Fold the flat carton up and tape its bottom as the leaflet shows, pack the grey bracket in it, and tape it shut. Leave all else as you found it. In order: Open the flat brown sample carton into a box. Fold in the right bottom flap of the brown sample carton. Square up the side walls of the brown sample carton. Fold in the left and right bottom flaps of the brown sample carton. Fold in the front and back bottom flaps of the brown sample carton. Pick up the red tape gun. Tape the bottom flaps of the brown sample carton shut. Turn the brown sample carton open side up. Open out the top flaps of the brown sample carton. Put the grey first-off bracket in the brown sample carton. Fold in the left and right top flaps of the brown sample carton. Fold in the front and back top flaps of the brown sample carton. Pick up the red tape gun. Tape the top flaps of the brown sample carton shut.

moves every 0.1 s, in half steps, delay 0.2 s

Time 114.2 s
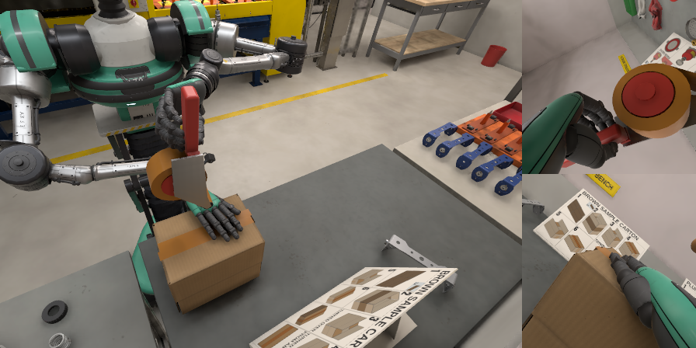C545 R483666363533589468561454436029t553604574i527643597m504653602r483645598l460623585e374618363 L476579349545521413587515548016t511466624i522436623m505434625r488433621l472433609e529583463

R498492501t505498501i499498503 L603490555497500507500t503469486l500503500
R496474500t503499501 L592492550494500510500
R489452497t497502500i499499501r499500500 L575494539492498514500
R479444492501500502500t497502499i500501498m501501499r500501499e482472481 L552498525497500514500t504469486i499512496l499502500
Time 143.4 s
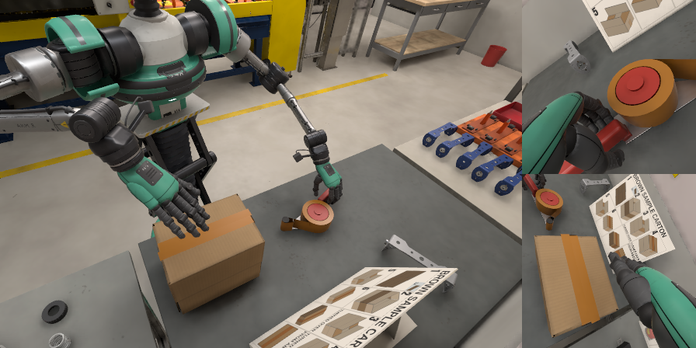C545 R456619340480598506593521469029t555604574i526643597m505653602r482645598l459625583e359576351 L571690413498600493437504577039t515480625i521426625m504426625r488426621l472423610e522624511

hold
Ri501501498
L501498502
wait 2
L507472503502498499500e511484507
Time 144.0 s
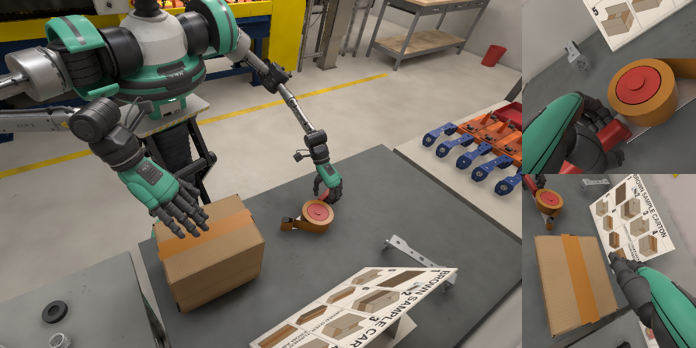C545 R456619340480598506593521469028t555604574i527641600m505653602r482645598l459625583e359576351 L571690414498600493436504577039t515480625i521426625m504426625r488426621l472423610e522624512

L513436511
L516404511
L506392506
L500386500
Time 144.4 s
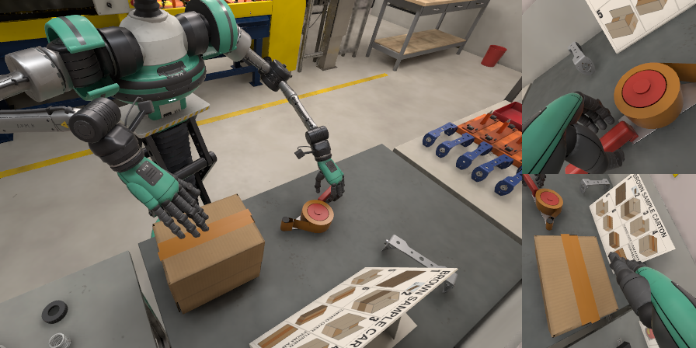C545 R457619340480598506593521469028t555604574i527641600m505653602r482645598l459625583e359576351 L573682415499600493436504576039t515480625i521426625m504426625r488426621l472423610e525619515

L500386500
L502386499
L502386499
L499398498
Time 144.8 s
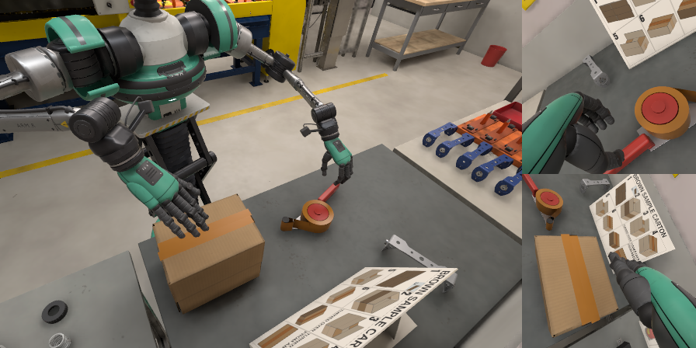C545 R456619340480598506593521469028t555604574i527641600m505653602r482645598l459625583e359576351 L573662415499600493436504576039t515480625i521426625m504426625r488426621l472423610e528614517

R503498501 L497416499
R505496501 L495432499
R508494502502502499500 L493440497499498503500
R511492503510514494500 L491446496493490511500
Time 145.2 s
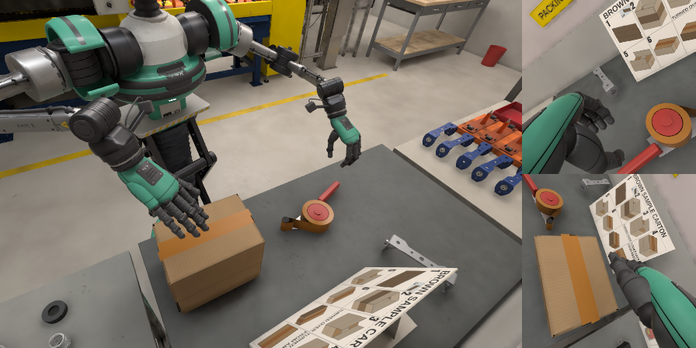C545 R457619340480598506593521469028t555604574i527641600m505653602r482645598l459625583e359576351 L573641415499600493436504576039t515480625i521426625m504426625r488426621l472423610e531609517

R513492502522528489500 L490446494487480522500
R514490501531538486500 L486450497483474531500
R518488503533542485500 L481452495483472534500
R521486504532542483500 L476456495483472534500e503494501
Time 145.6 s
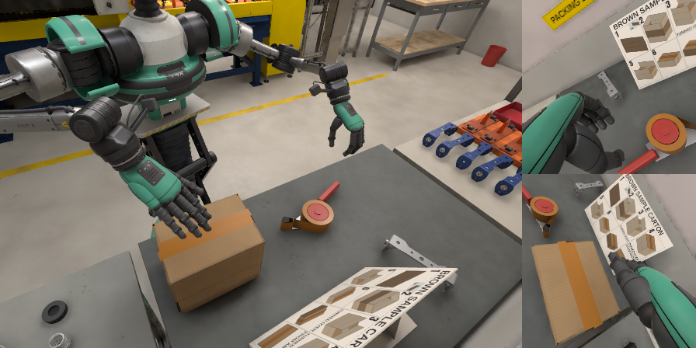C545 R459617341485598515590520462028t555604574i527641600m505653602r482645598l459625583e360576351 L571629414492599488430503572039t515480625i521426625m504426625r488426621l472423610e533606516

R525484506530540484500 L473458493482472532500e502494503
R528482509530540484500 L470460492482472532500
R532482511533540485500 L466464490483472534500
R535480512533540485500 L463468489483472534500
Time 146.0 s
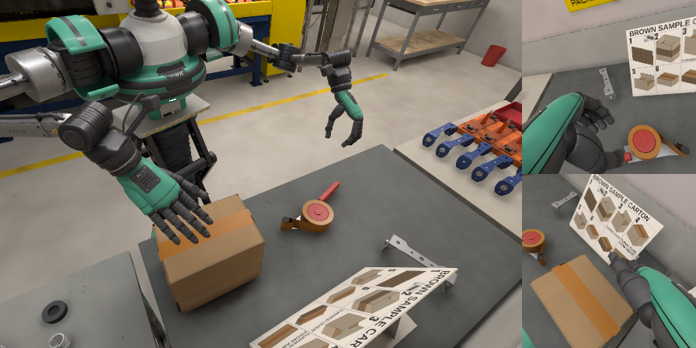C545 R465614343506591541577522440028t555604574i527641600m505653602r482645598l459625583e359576351 L565619412472591470417492555039t515480625i521426625m504426625r488426621l472423610e533606516

R535480512532540483500 L461472488482472532500
R533482513530542484500 L462476490482472532500
R530484512530542484500 L467476492483472534500
R528484511533540485500 L468480493483472534500
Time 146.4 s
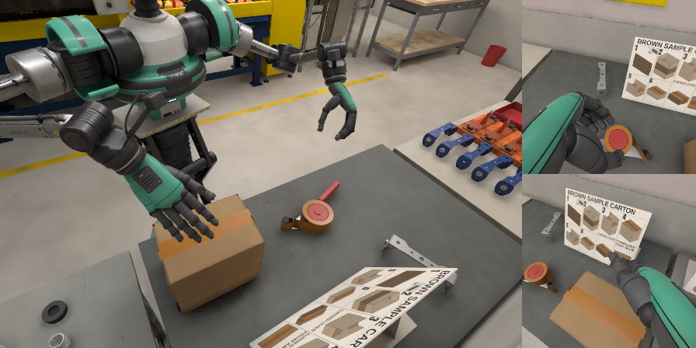C545 R472610346526580554562529427028t555604574i527641600m505653602r482645598l459625583e359577351 L558613410460580455411479541039t515480625i521426625m504426625r488426621l472423610e532607516

R526484512533540485500 L467482492483474534500
R526484512532540483500 L467482492482474532500
R529484513530542484500 L467480492482472532500
R529486513533542485500 L465480493484472533500
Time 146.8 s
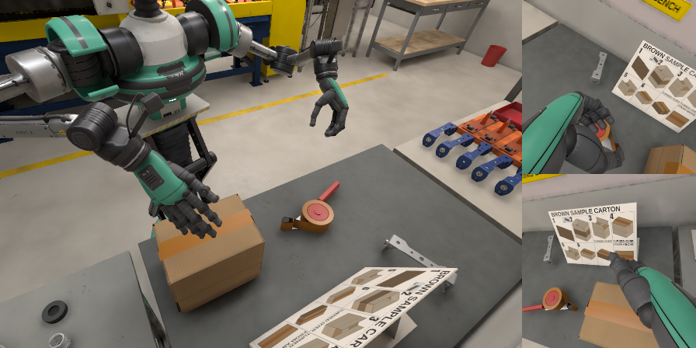C545 R479606348550563559544541420028t555604574i527641600m505653602r482645598l459625583e359577351 L551608408454563437411463527039t515480625i521426625m504426625r488426621l472423610e531609518

R528486516533540485500 L464480491483472534500
R528486516532540483500 L466482490482472532500
R530484515530540484500 L464484491482472532500
R521488511523530488500 L475486494488480523500
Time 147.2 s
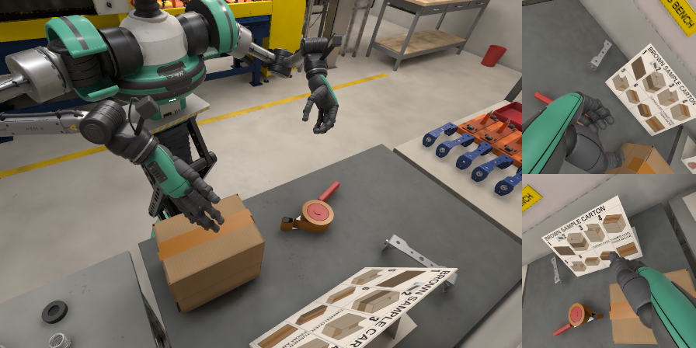C545 R485603351573543553525555421028t555604574i527641600m505653602r482645598l459625583e359578351 L544603405456544422418445516039t515480625i521426625m504426625r488426621l472423610e528613519

R510494506 L489492497
hold
hold
L500500500498500501500
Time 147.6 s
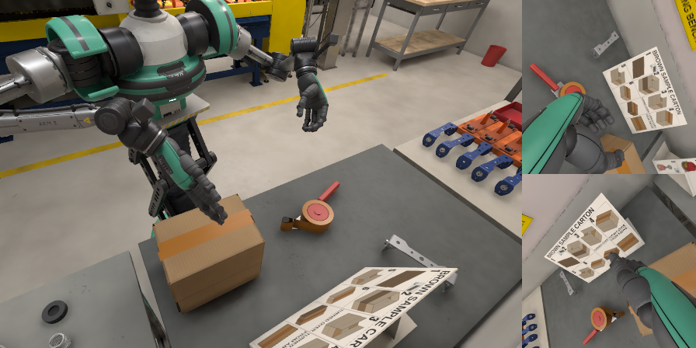C545 R490600353586529543515566426028t555604574i527641600m505653602r482645598l459625583e361578350 L539600404462530413426434510039t515480625i521426625m504426625r488426621l472423610e526616519

hold
Re497494499 L498500501500500500500
R501500502
hold
